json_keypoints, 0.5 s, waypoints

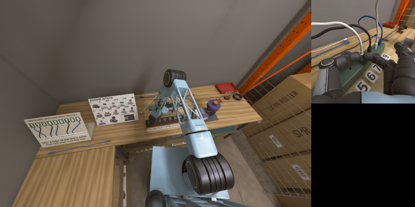R 716 85 79, 78 -59 -18, -60 -80 0, 5, tips 0 -20 159, 30 95 176, 0 8 163, -30 94 177. Base. Head 3 53. Camera 13 207 1004, 60 3 -80, 5 -100 0
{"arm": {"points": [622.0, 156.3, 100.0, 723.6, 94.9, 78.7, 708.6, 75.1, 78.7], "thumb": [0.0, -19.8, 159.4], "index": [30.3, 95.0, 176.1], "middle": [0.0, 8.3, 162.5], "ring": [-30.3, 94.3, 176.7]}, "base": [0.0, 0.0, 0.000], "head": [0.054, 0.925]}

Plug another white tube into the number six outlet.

{"arm": {"points": [621.0, 156.5, 96.6, 721.1, 93.3, 74.6, 709.0, 77.3, 74.6], "thumb": [0.0, -0.9, 147.1], "index": [30.3, 94.0, 176.1], "middle": [0.0, -19.6, 141.4], "ring": [-30.3, 94.2, 176.8]}}
